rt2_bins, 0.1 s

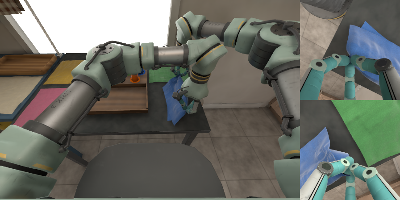R 639 -146 91, 9 -1 -100, 51 -86 5, 10, tips 0 -1 146, -13 1 140, -20 13 145. L 406 -159 90, -9 3 -100, 47 88 -2, 2, tips 0 10 145, 7 -5 144, -8 -5 144. Base. Head 0 50. Camera 104 -2 509, 64 0 -77, 0 -100 0

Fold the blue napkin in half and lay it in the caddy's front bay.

0 128 128 133 128 128 128 235 128 128 128 128 128 128 128 128 128 128 128 134 128 128 128 255 128 128 128 128 128 128 128 128 128 128 128 128 128 128
